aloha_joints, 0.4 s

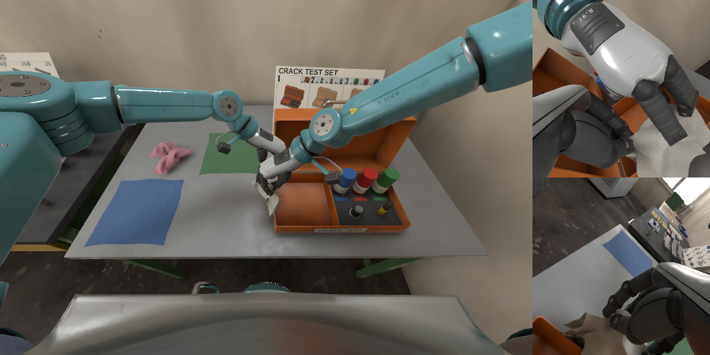R joints 121 18 -140 110 -16 13 108, 392 -20 977, 0 4 -100, -3 100 4, 0, tips 15 49 121, 29 53 124, 4 57 125. L joints 95 21 -106 85 122 -43 -39, 456 -19 978, -11 -4 -99, -3 100 -3, 0, tips 15 -45 122, 21 -55 125, 4 -54 125. Torso joints 352. Base. Head 0 54. Camera 126 -3 1398, 58 0 -81, 0 -100 0
[1.665, 0.364, -1.858, 1.481, 2.123, -0.748, -0.687, 0.00, 0.015, -0.045, 0.122, 0.021, -0.055, 0.125, 0.004, -0.054, 0.125, 2.119, 0.310, -2.449, 1.913, -0.280, 0.224, 1.893, 0.00, 0.015, 0.049, 0.121, 0.029, 0.053, 0.124, 0.004, 0.057, 0.125, 0.352, 0.000, 0.000, 0.000, 0.001, 0.948]

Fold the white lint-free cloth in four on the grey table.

[1.664, 0.356, -1.855, 1.468, 2.126, -0.760, -0.695, 0.00, 0.019, -0.070, 0.109, 0.020, -0.035, 0.116, 0.005, -0.046, 0.120, 2.120, 0.315, -2.450, 1.918, -0.282, 0.223, 1.890, 0.00, 0.019, 0.070, 0.110, 0.020, 0.038, 0.116, 0.005, 0.048, 0.120, 0.352, -0.002, -0.013, -0.001, 0.002, 0.948]
